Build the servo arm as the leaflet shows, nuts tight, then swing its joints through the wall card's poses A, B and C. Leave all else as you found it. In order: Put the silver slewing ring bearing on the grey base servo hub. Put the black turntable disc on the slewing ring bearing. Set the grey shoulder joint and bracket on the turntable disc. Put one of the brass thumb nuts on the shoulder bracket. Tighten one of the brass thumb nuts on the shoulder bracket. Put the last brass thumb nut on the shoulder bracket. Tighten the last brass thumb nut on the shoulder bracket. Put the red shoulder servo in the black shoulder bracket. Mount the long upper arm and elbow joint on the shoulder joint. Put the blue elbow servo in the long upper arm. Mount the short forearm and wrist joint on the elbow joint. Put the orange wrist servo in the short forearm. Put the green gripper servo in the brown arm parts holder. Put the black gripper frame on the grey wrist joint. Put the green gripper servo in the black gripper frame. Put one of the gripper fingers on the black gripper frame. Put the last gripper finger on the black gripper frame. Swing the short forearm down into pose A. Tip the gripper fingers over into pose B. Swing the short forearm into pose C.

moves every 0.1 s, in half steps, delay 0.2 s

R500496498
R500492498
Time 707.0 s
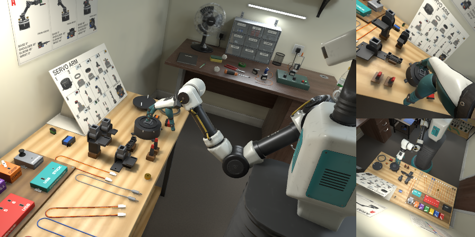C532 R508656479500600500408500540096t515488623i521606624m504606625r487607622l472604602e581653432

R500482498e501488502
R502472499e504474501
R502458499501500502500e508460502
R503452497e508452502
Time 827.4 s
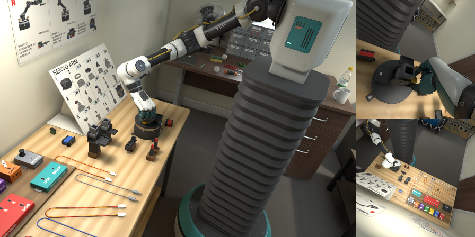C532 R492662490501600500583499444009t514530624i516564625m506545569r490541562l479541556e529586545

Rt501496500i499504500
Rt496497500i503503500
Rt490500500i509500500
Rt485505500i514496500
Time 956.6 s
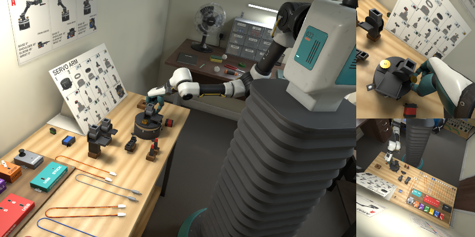C532 R499662513500600500408500538009t513530624i515563625m506544567r490540559l479540553e601612512

R499498496500520500500r500501499l500501499
R499496496500520500500
R500496498500520500500
R500498498500520500500t507524491m500501499r499501499
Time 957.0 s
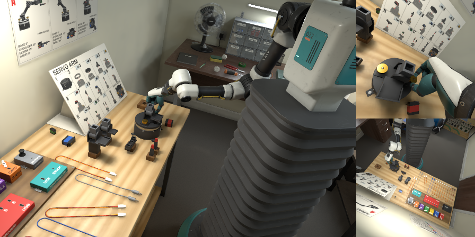C532 R498662512500600500414500551008t513530624i515563625m506544564r490541557l478541551e600613509

R500498498502520500500
R500496498502520500500
R500496498500520500500
R500498498500520500500
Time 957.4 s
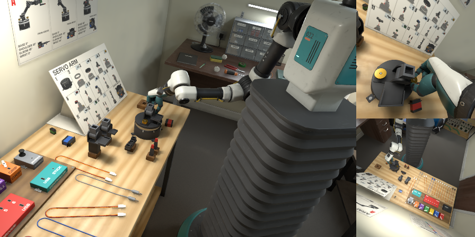C532 R498662512500600500422500562008t512531623i516563625m506545563r490542556l478542551e598614505

hold
R500496498500506498500t509524491r500501499
hold
hold
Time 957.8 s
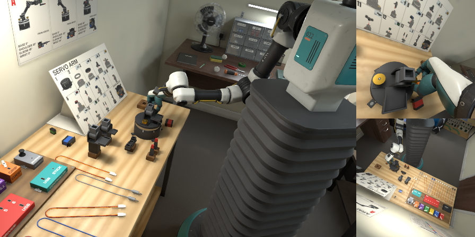C532 R498662512499600500429500570008t511531623i516562625m506545563r490542556l478542551e597614503

Rt508520493i502481493
Rt503508498i500493498
Rt500499500i500501500
Rt500497500i501503500
Rt501495500i501505500
Rt502495500i500505500m500499505r500499502l500499503
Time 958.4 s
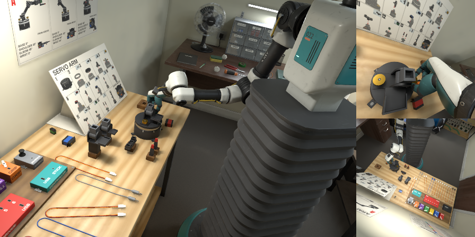C532 R498662512500600500429500570011t511529624i516564625m506545563r490543556l478542551e596614503

Rt503496500i499504500m500499506r500498506
Rt503498501m500500506r500499505l501498506
Rm500500506
Rm500499505r500498503l500500503
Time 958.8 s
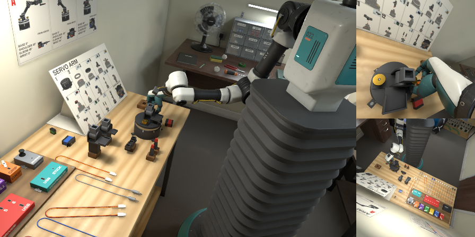C532 R498662512500600500429500571018t513524624i516569625m506544568r490541560l478541554e596614503

Rr500498504l500500502
Rm500500502
hold
Rr500501501l501500501
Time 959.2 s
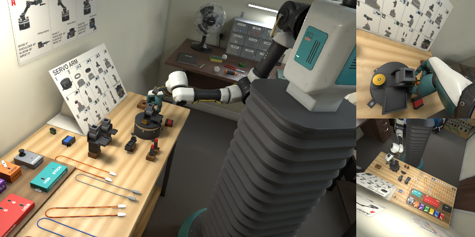C532 R498662512500600500429500571018t515523624i515570625m506543573r490539564l478540558e596614503

R500498498500496500500r500501501
R500498498500490500500
R502498499500482500500
R502496499500474500500
R500496498500466502500
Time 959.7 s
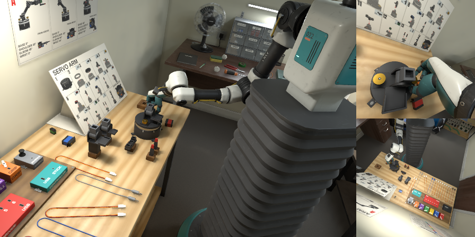C532 R498662512500600500426500567019t515523625i515570625m506544574r490540566l479539559e597614504

R500498498500464502500
R500498500500464500500
R502498499500462500500
R500496498500462500500
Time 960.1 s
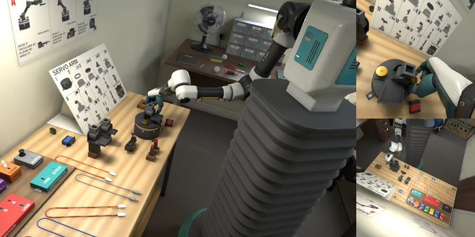C532 R498662512500600500413500549019t515523625i515570625m506544574r490540566l479539559e600613510

R500498498500464500500
R500496500500464500500
R500496498500462500500
R500498498500462500500
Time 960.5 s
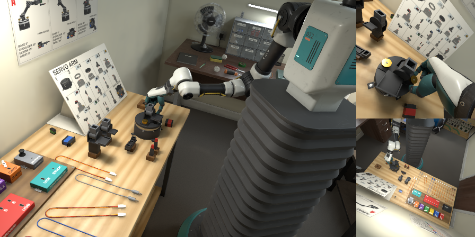C532 R498663512500600500403500525019t515523625i515570625m506544574r490540566l479539560e602611517

R500498498500466500500
R500496500500470502500
R500496498500478502500
R500498498500486500500
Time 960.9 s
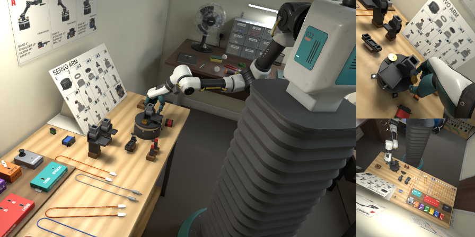C532 R498663512500600500400500500019t515523625i515570625m506544574r490540566l479539559e602608524

hold
hold
hold
Rt500511500i500491500
